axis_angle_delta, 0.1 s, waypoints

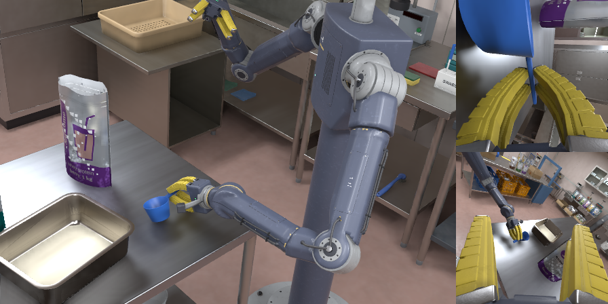R 410 -252 470, 15 98 -15, 91 -7 41, 110. L 554 78 57, 59 -71 -37, 27 -26 93, 5. Camera 713 1539 1163, -18 -82 -54, -98 17 7

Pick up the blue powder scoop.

left position: 0.1 -0.1 -0.5; rotation: 0.48 0.25 0.84 0.4; gripper: 0.0
